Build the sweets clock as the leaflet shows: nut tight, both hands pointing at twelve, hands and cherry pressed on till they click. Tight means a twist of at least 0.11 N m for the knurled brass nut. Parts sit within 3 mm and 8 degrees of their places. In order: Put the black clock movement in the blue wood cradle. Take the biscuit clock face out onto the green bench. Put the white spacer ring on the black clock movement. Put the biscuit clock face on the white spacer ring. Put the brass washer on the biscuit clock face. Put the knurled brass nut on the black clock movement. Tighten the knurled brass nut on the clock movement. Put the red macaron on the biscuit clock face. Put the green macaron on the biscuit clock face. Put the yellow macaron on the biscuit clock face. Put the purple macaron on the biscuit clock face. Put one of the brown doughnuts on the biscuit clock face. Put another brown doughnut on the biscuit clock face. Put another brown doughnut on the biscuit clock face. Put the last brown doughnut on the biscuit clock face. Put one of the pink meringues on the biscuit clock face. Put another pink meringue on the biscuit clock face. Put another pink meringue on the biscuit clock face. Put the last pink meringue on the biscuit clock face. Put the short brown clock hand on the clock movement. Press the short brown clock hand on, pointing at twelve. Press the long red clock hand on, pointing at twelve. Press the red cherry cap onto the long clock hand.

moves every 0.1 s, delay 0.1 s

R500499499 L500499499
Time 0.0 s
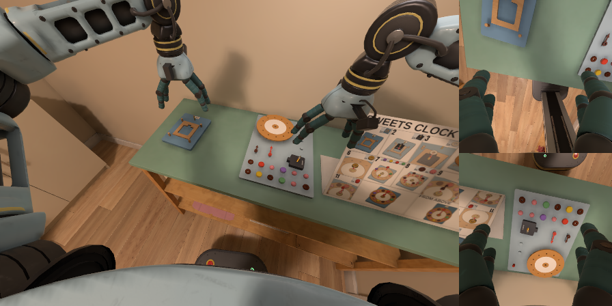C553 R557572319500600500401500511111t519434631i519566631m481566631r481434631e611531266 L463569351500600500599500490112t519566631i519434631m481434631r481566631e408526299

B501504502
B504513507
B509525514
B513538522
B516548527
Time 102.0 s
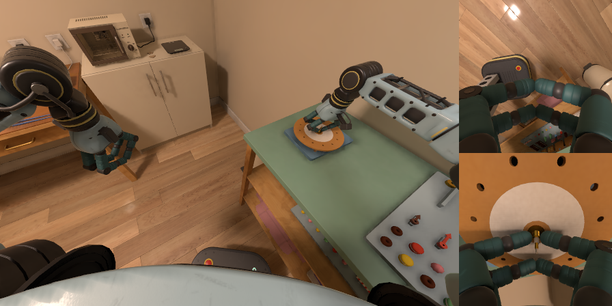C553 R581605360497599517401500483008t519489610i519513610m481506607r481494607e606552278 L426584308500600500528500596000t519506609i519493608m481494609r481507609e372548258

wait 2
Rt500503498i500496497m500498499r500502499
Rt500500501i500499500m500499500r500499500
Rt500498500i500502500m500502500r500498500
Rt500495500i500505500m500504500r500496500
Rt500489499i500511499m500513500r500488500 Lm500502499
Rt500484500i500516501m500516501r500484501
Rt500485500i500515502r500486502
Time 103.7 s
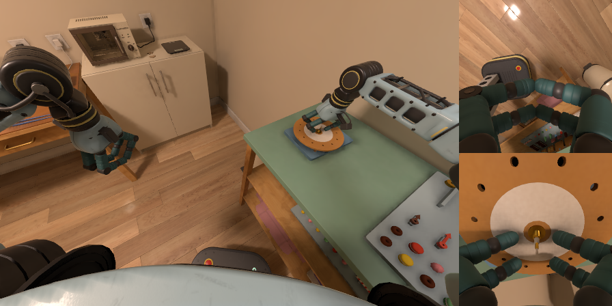C553 R581605360497599516401500483035t519475610i519526610m481525610r481475610e606552278 L426584308500600500528500596000t519506609i519493608m481494608r481507609e372548258

R503486498t500500499
R515480491501503500500
R534477480501507500500i500500498e519490477
R554481469500514500500i500498497e527493465
R568488462500522500500i500497497e529496459
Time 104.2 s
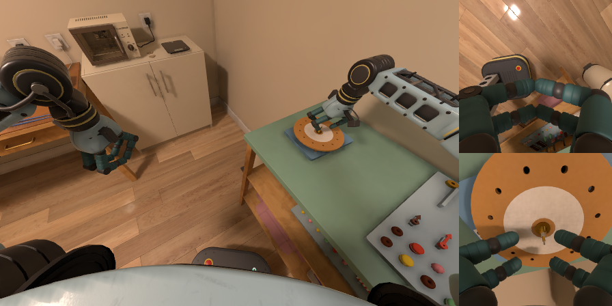C553 R588599357498598518401500487036t519475609i519527611m481525610r481475610e612549272 L426584308500600500528500596000t519506609i519493608m481494608r481507609e372548258

R575495459500528500500i500499499e528499453
R577499457500531500500
R578499457500532500500
R578499456500532500500
R577499455500532500500
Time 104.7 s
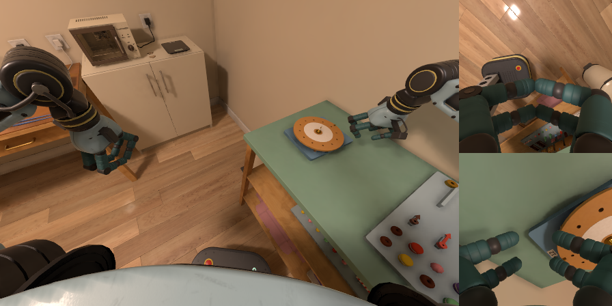C553 R618597341505598518404500527034t519475609i519525610m481525610r481475610e621550253 L426584308500600500528500596000t519506609i519493608m481494608r481507609e372548258

R577500454500532499500
R577500454500533499500
R576500454500533499500
R576500454500532499500
R575501454500531498500
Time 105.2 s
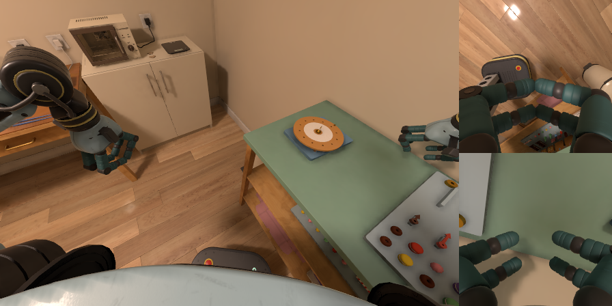C553 R650597322512598514426499567034t519475609i519525610m481525610r481475610e624551240 L426584308500600500528500596000t519506609i519493608m481494608r481507609e372548258

R568508457500527498500
R556518464500521498500
R540524474500513498500
R523524485
R510518494
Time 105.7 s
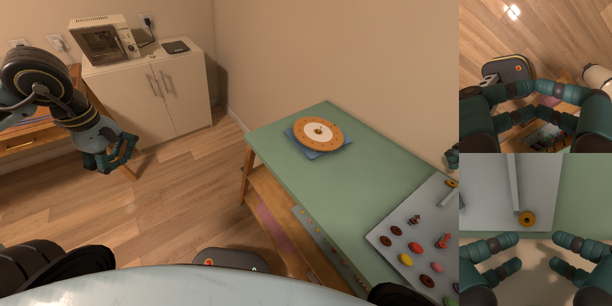C553 R674603308517598510450500587034t519475609i519525610m481525610r481475610e625552237 L426584308500600500528500596000t519506609i519493608m481494608r481507609e372548258

hold
hold
R499501499
R499500499 Li500502499
hold
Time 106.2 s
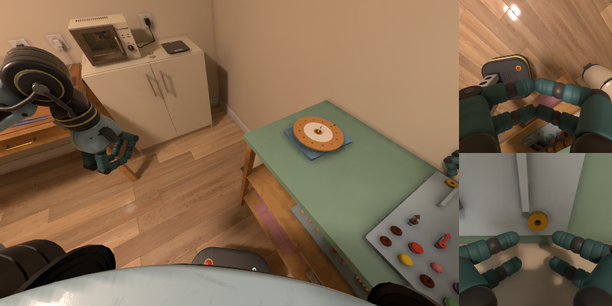C553 R676606307518598510451500587034t519475609i519525610m481525610r481475610e625552237 L426584308500600500528500596000t519506609i519493608m481494608r481507609e372548258

hold
hold
R498499500
hold
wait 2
R497504499
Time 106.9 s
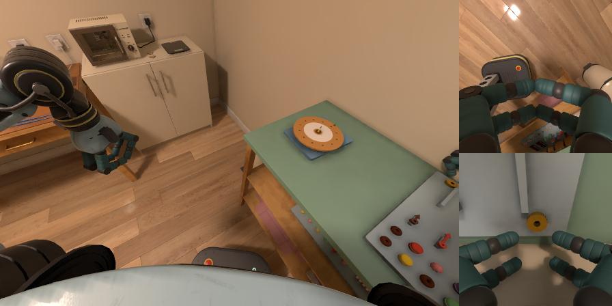C553 R676607307518598510451500587034t519475609i519525610m481525610r481475610e625552237 L426584308500600500528500596000t519506609i519493608m481494608r481507609e372548258

R495509499500500501500
R495511499
R497510500
R499508500
R499506499
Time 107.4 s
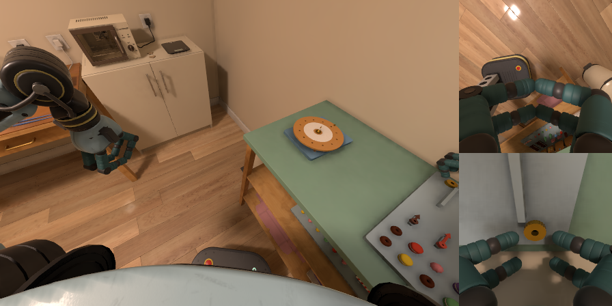C553 R675610307517598509451500587034t519475609i519525610m481525610r481475610e625552237 L426584308500600500528500596000t519506609i519493608m481494608r481507609e372548258

R499504499
hold
hold
hold
Rt500505500i500496500m500495500r500505500
hold
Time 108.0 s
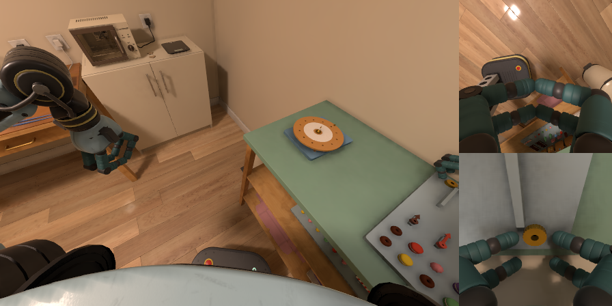C553 R674612307517598509451500587032t519476609i519525610m481524610r481476610e625553237 L426584308500600500528500596000t519506609i519493608m481494608r481507609e372548258

Rt500505500i500496499m500495499r500505499
Rt500505500i500494500m500495500r500505500
Rt500505500m500495500r500505500
Rt500505500i500495500m500495500r500505500
Rt500499500i500500499m500495500r500505500
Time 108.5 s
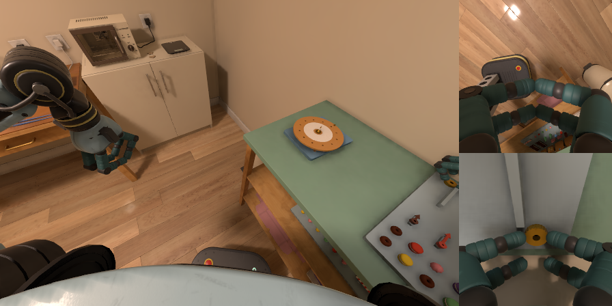C553 R674612307517598509451500587019t519483610i519519610m481516609r481484609e625553237 L426584308500600500528500596000t519506609i519493608m481494608r481507609e372548258

Rm500495500r500505500
Rt500499499i500500499m500495500r500505500
Rm500495500r500505500
Rm500495500r500505500
Rm500495500r500505500
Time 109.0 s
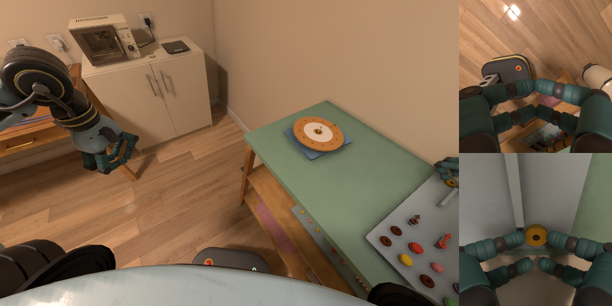C553 R674612307517598509451500587021t519482609i519519609m481509609r481491609e625553237 L426584308500600500528500596000t519506609i519493608m481494608r481507609e372548258

Rm500497500r500503500
Rt500502499i500496498m500498498r500502498
Rt500504497i500493496m500496495r500504495
Rt500504498m500496496r500504496
Rt500502499i500497499m500498498r500502498
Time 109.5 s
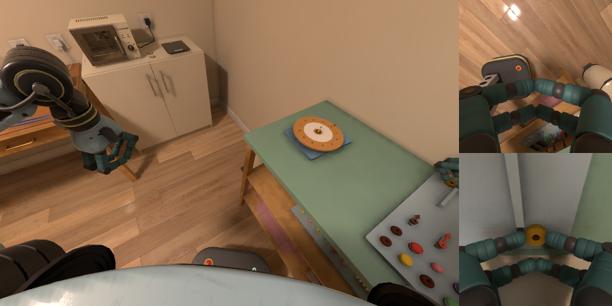C553 R674612307517598510451500587015t519484607i519516607m481506608r481494608e625553237 L426584308500600500528500596000t519506609i519493608m481494608r481507609e372548258

R500499499m500498499r500502499
R500498500t500501501i500498500m500497499r500503499
R500497500t500502500i500497499m500497498r500503498
R500494500i500496498m500496497r500504497
R499488499t500503499i500495498m500495497r500505497
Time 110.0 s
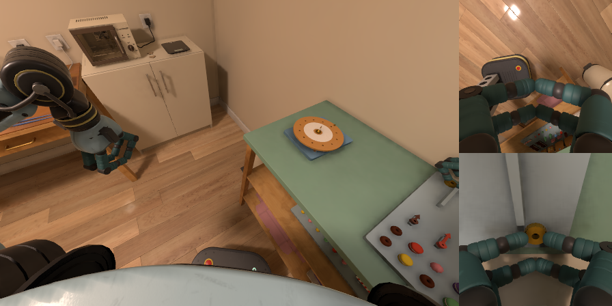C553 R675611307517598509451500587014t519485608i519515608m481506608r481494608e625553237 L426584308500600500528500596000t519506609i519493608m481494608r481507609e372548258

R497479499t500504498i500495497m500494496r500506496
R488466500i500494497
R477455503t500505497i500493496m500493496r500507496
R460454506
R446459509
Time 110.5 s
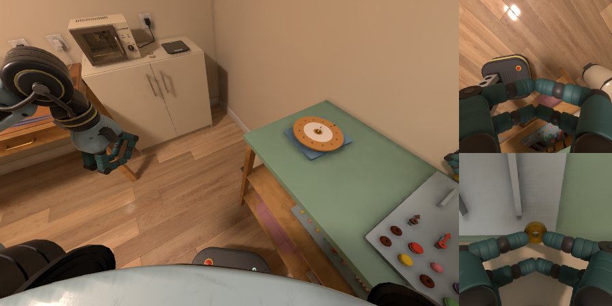C553 R668598308517598510451500587013t519486608i519515608m481505608r481494608e625551234 L426584308500600500528500596000t519506609i519493608m481494608r481507609e372548258

R435470511m500493495r500507495
R430478513
R427486515
R426492517
R425496518500500501500e499497517 Le500501500
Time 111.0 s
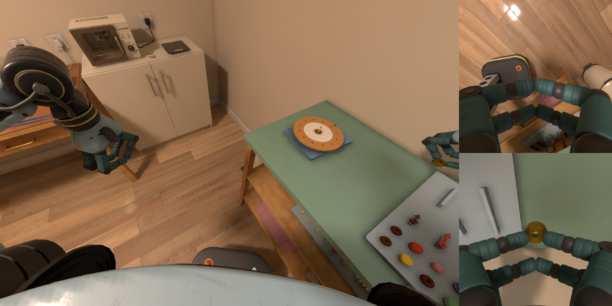C553 R641589314518598510451500587013t519486608i519515608m481505608r481494608e625550234 L426584308500600500528500596000t519506609i519493608m481494608r481507609e372548258

R426498520
R426499522
R427499523
R428500526
R428500528
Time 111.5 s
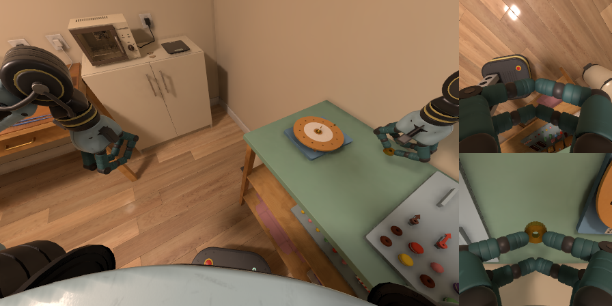C553 R611588323518598510451500587013t519486608i519515608m481505608r481494608e623548246 L426584308500600500528500596000t519506609i519493608m481494608r481507609e372548258

R429500530e482493552
R431500532e477491554
R433499535
R436499536
R442499535
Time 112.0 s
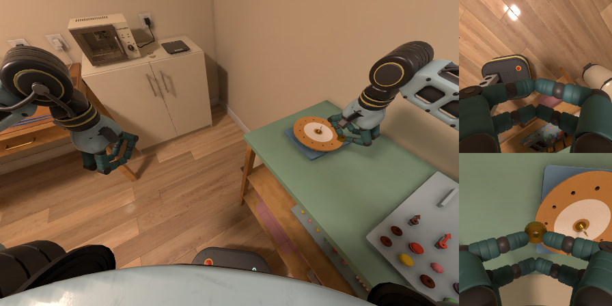C553 R586588336517598509451500587013t519486608i519515608m481505608r481494608e617546263 L426584308500600500528500596000t519506609i519493608m481494608r481507609e372548258

R451500531
R464500524
R477500517
R488499509
hold
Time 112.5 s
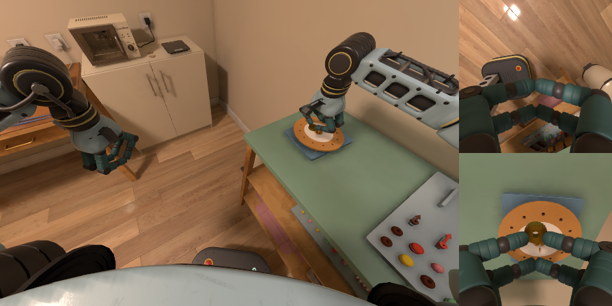C553 R570588347517598509451500587013t519486608i519515608m481505608r481494608e605545279 L426584308500600500528500596000t519506609i519493608m481494608r481507609e372548258

hold
hold
R500500499
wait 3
R501500499
R502500499
hold
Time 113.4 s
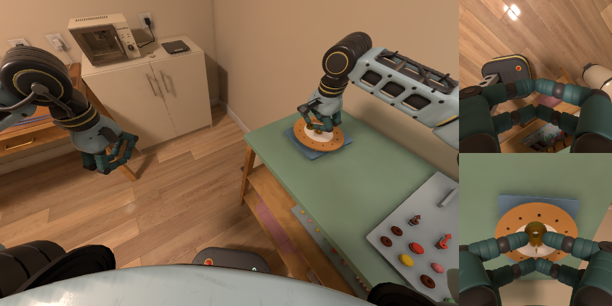C553 R569588347517598510451500587013t519486608i519515608m481505608r481494608e604545280 L426584308500600500528500596000t519506609i519493608m481494608r481507609e372548258

hold
hold
hold
B502503495
B505507486
B509512475
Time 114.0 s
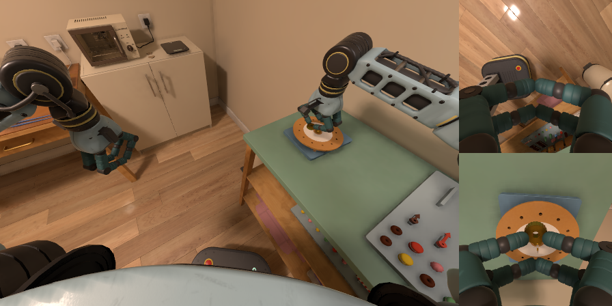C553 R569588348517598510451499587013t519486608i519515608m481505608r481494608e603545281 L426584308500600500528500596000t519506609i519493608m481494608r481507609e372548259

B514517465
B518522456
B520526448
B523529440
B527531434
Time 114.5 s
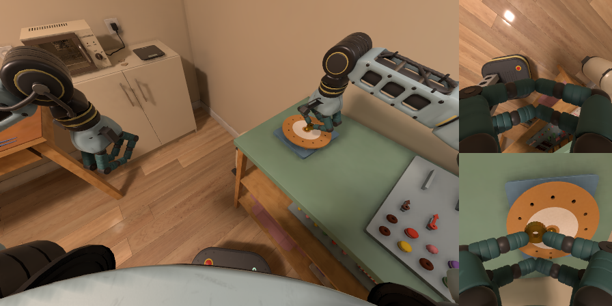C553 R569589348517598510451500587013t519486608i519515608m481505608r481494608e604545281 L426584308500600500528500596000t519506609i519493608m481494608r481507609e373548254

B529534428
B530536424
B532538421
R500499498 B533538420
B532538420
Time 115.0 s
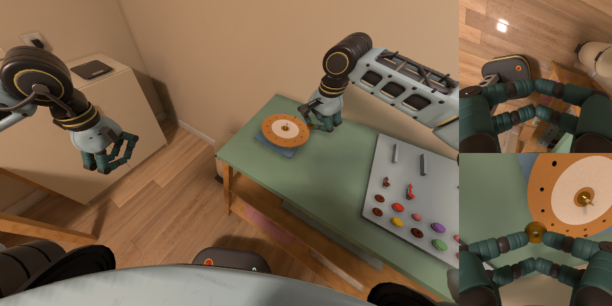C553 R569588348517598510451500587013t519486608i519515608m481505608r481494608e604545282 L426584308500600500528500596000t519506609i519493608m481494608r481507609e373548253

B532537421
B531536423
B529535427
B527532433
Li500501499 B524529440
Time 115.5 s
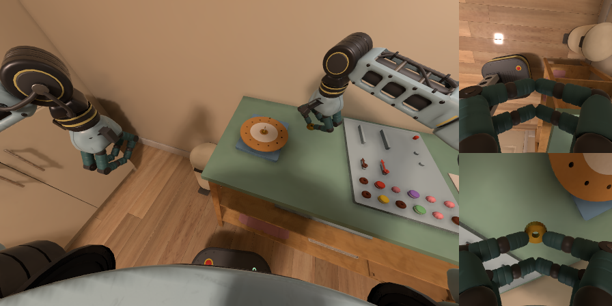C553 R569588347517598510451500587013t519486608i519515608m481505608r481494608e604545280 L427584308500600500528500596000t519506609i519493608m481494608r481507609e373548258

B521526447
B517522455
B514517464
Lm500501499 B510513474
Li500502499 B506508484
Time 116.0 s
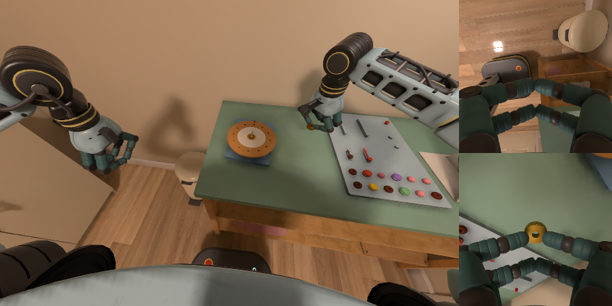C553 R569588347517598510451500587013t519486608i519515608m481505608r481494608e604545280 L427584308500600500528500596000t519506609i519493608m481494608r481507609e373548256

hold
hold
hold
hold
Lm500502499
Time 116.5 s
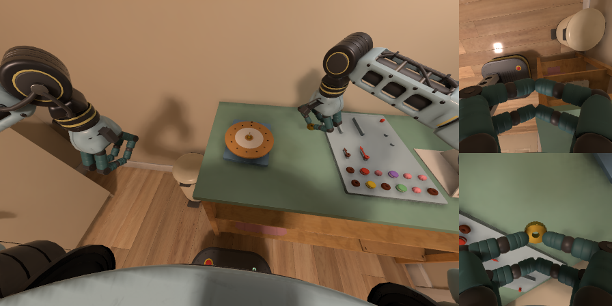C553 R569588347517598510451500587013t519486608i519515608m481505608r481494608e604545280 L426584308500600500528500596000t519506609i519493608m481494608r481507609e372548258

hold
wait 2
Lt500502503i500499503m500499503r500501503
Lt500515516i500486516m500486516r500514516
Lt500537524i500463524m500462524r500537524
Lt500552518i500447519m500447519r500553519
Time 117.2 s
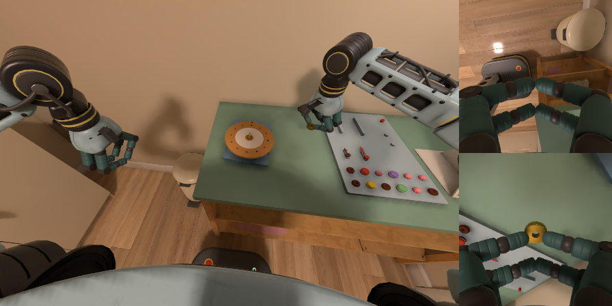C553 R569588347517598510451500587013t519486608i519515608m481505608r481494608e604545280 L426584308500600500528500596012t519515620i519486618m481487618r481513618e372548258

Lt500545506i500458509
Lm500475500r500525500
Rm500494495r500506495 Li500486498m500486498r500513497
Rm500495495r500505495 Lt500502499i500493498
Rt500504498 Lt500499499i500497498m500497498r500503498
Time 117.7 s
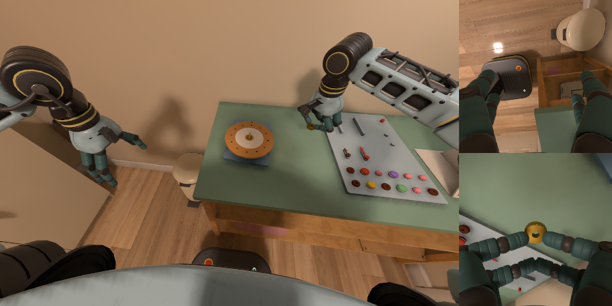C553 R569588347517598510451500587013t519486608i519515608m481505608r481494608e604545280 L426584308500600500528500596112t518566632i519436632m481437632r481563632e372548258

R496499499500498500500m500494495r500506495 L505499501t500495500i500504499m500504499r500497499
R490499500500496500500m500495495r500505495 L513500503500499500500
R483500502500489500500m500494496r500506496 L528500508500494498500t500495500i500505500m500504500r500495500
R477500504500479500500m500495496r500505496 L545500513499487496500t500496500i500504500m500505500r500495500
R474500505500470500500m500493496r500507496 L558499518499479494500t500496500i500504500m500505500r500495500
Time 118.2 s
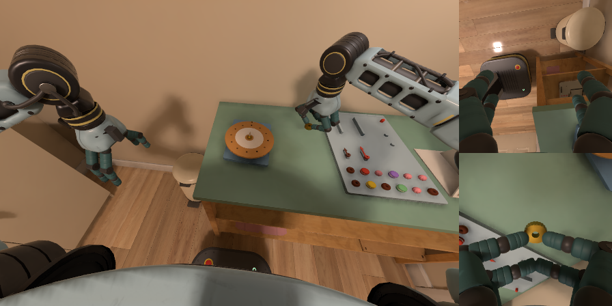C553 R565588348516598511445500583013t519486608i519515608m481506607r481494607e602545282 L432584310501600499524500597104t518560631i519440631m481440631r481560631e374545265

R473499505500464501500 L566499520499474492500t500496500i500504500m500504500r500495500
R474499504500461501500 L569499521500470490500t500496500i500504500m500504500r500496500e529480547
R474499503500460501500 L571500521501469489500t500496500i500504500m500504500r500496500e532481544
R474499503501460500500 L571500520502468490500t500496500i500504500m500504500r500496500
R474499502501460500500 L571502520503468490500t500496500i500504500m500504500r500496500
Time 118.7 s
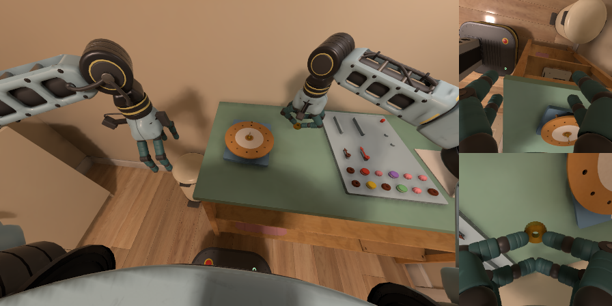C553 R555589350510598517413500550013t519486608i519515608m481505608r481494608e600546283 L456584318510599500491501600092t518554632i519445631m481446631r481554631e383539281

R474499502501461500500 L569508519504469490500t500496500i500504500m500504500r500495500
R473500501500461501500e492500506 L566515519505469490500t500496500i500504500m500504500
R474500500500462500500 L556525515505473491500t500496500i500504500m500504500r500495500
R474499499500462500500 L542534511504479493500t500496500i500504500m500504500r500495500
R475499499500462500500 L527536507503486495500t500496500i500504500m500504500r500495500e519507515
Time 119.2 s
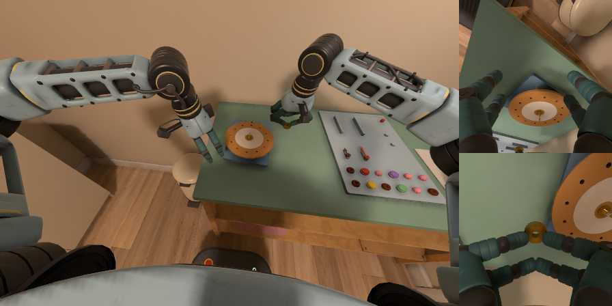C553 R543588351498598519400500491013t519486608i519515608m481505608r481494608e596546286 L485590327520597512447500585080t518547631i519451631m481452631r481547631e402535298

R474499498500462501500 L514531503t500496500i500504500m500504500r500495500
R475499498500463501500 L506521501t500496500i500504500m500505500r500495500
R475499497501463501500 Lt500496500i500504500m500505500r500495500
R476499496501464500500 L500504499t500496500i500504500m500505500r500495500
R477499496501463500500 Lt500496500i500504500m500505500r500495500
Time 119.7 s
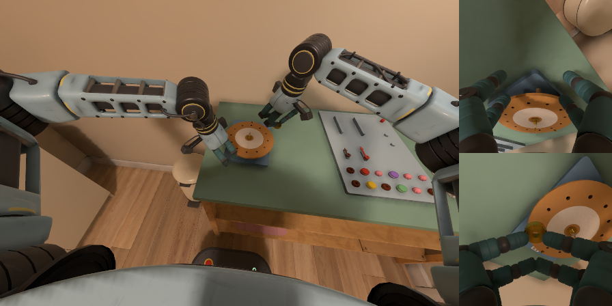C553 R532588351488598516419499441013t519486608i519515608m481505608r481494608e592548289 L491600328521596516439500580068t518541631i519457631m481458631r481540631e405537301

R478500495500464500500 Lt500496500i500504500m500505500r500495500
R478500495500464501500e486500508 Lt500496500i500505500m500505500r500495500
R479500495500464500500 Lt500495500i500505500m500505500r500495500
R479499494500464500500 Lt500495500i500505500m500505500r500495500
R480499494501464500500 Lt500495500i500505500m500505500r500495500
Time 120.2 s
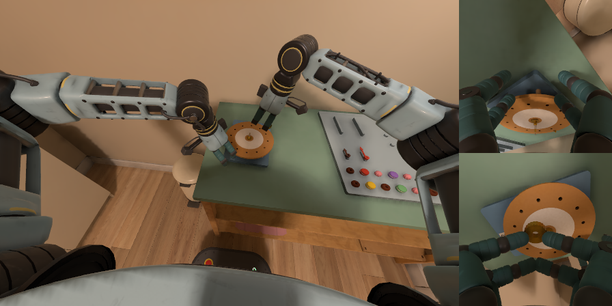C553 R523590349482598507459499409013t519486608i519515608m481505608r481494608e586549292 L490601328521596516439500580056t519535631i519463631m481465631r481533631e405537301

R480499494501464501500 Lt500495500i500505500m500505500r500495500
R481501494500465501500 Lt500494500i500505500m500505500r500495500
R481502494500465500500 Lt500494500i500505500m500505500r500495500
R482505494500469500500 Lt500494500i500505500m500505500r500495500
R482509495501474500500 Lt500494500i500505500m500505500r500494500
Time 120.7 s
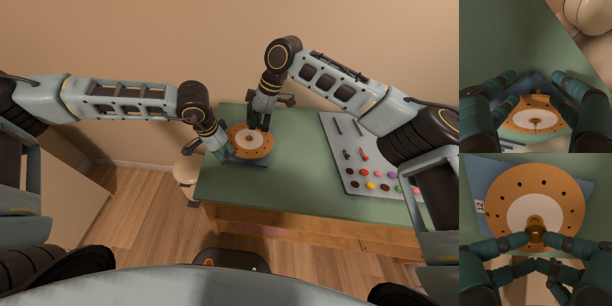C553 R515590347480598498509499400013t519486608i519515608m481505608r481494608e579550295 L490601328521596516439500580040t519526632i519470631m481472631r481527631e405537301

R486512496501481500500 Lt500494500i500506500m500506500r500494500
R491514498 Lt500494500i500506500m500506500r500494500
R496512499 Lt500494500i500506500m500506500r500494500
R499507499500498500500 Lt500494500i500506500m500506500r500494500
Lt500494500i500506500m500506500r500494500
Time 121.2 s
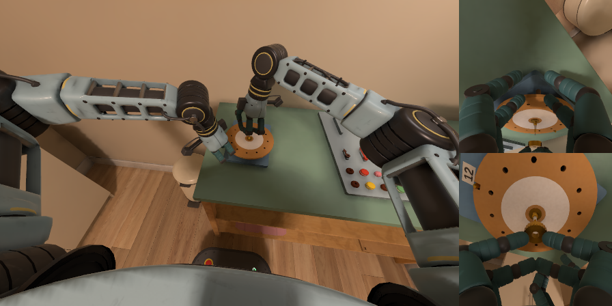C553 R511595346481598494530500404013t519486608i519515608m481505608r481494608e575552296 L490601328522596516439500580025t519518632i519477631m481479631r481519631e405537301

Lt500494500i500506500m500506500r500494500
Lt500494500i500506500m500506500r500494500
Lt500494500i500506500m500506500r500494500
Lt500494500i500506500m500506500r500494500
R501500498 L500501499i500506500m500506500r500494500
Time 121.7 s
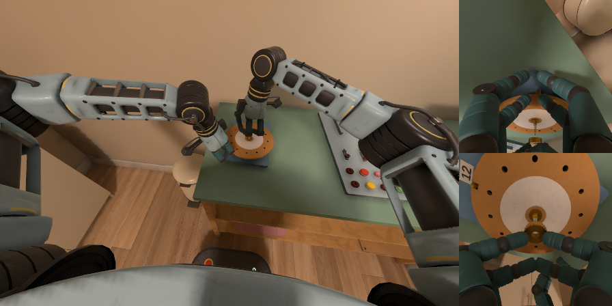C553 R510595346481598494530500405013t519486608i519515608m481505608r481494608e575553296 L490601328522596516439500580005t518508632i519486631m481488631r481510631e405537301

R500504499501500499500 L501505499501500499500i500506500m500506500
R500508499 L501510499i500506500m500505500
R500511499 L501514499t500498499i500503499m500503499r500497499
R500512499500500499500 L500515499t500495498i500506497m500506497r500493497
R500512499 L500515499500499500500t500497499i500504498m500504498r500494498
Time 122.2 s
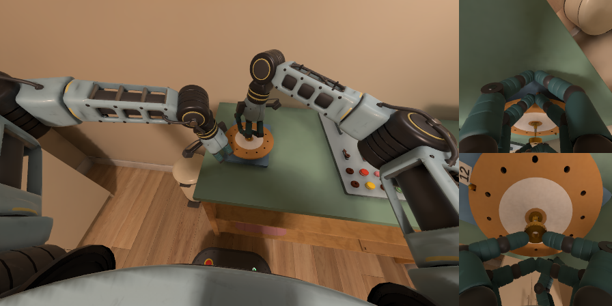C553 R510598346482598494530500405013t519486608i519515608m481505608r481494608e575554296 L491605328522596517440500580000t518505632i519492632m481493632r481506632e405539301

R500511499 L500513499t500497499i500505498m500505498r500494498
R500509499 L500510499
R501508499 L500507499t500497498i500504498
R501506499 L500505499m500505498
R501507499 L500506499
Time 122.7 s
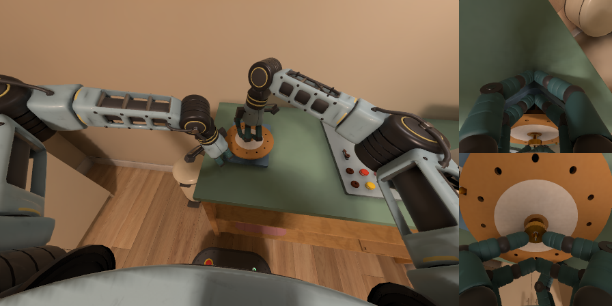C553 R510602346483598494530500405013t519486608i519515608m481505608r481494608e575556297 L491609329522596518439500579000t518504631i519492631m481493632r481505632e405541302

R500504499 Lt500496498i500506497m500506497r500494497
Lt500497499i500505498
hold
Lm500505498
Lr500495498
Rt500505497
Rt500502499i500497499m500497498r500503498
Rt500499500i500501500m500501500r500499500
Rt500497500i500503500m500502500r500498500
